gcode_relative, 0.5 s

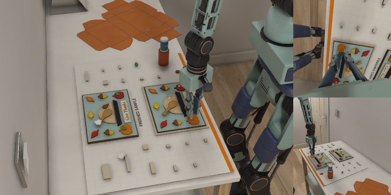R 359 91 61, -1 0 -100, 91 42 -1, 14. Base. Camera 711 1060 1018, -14 -74 -66, -98 20 -1

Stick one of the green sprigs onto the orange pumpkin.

G91 G1 X-0.2 Y0.0 Z-4.9 A0.0 B0.0 C0.0 S8.4
